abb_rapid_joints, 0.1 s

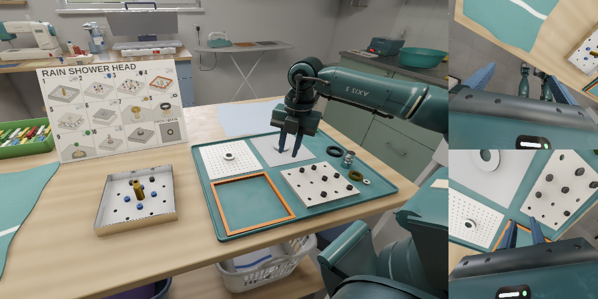R joints 106 85 -101 102 -87 94 -98, 390 -464 99, 0 0 -100, -90 -43 -1, 26. L joints 119 44 -98 87 -70 103 -136, 480 244 254, 0 0 -100, 0 -100 0, 110. Torso joints 379. Base. Head -35 36. Camera 101 -50 443, 67 -46 -59, -57 -82 0
T_ROB_R: MoveAbsJ [106.0,84.6,-101.2,102.3,-87.5,94.0,-98.1], vmax, fine, tool0;
T_ROB_R: g_MoveTo 26.4;
T_ROB_L: MoveAbsJ [119.1,44.3,-98.3,87.1,-69.7,103.2,-136.3], vmax, fine, tool0;
T_ROB_L: g_MoveTo 110.0;
Set_torso [379.1];
Set_base [0.0,0.0,0.0];
Set_head [-34.5,35.9];

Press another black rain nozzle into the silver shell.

T_ROB_R: MoveAbsJ [104.4,89.6,-101.2,100.9,-89.5,93.1,-103.9], vmax, fine, tool0;
Set_base [0.1,0.0,0.0];
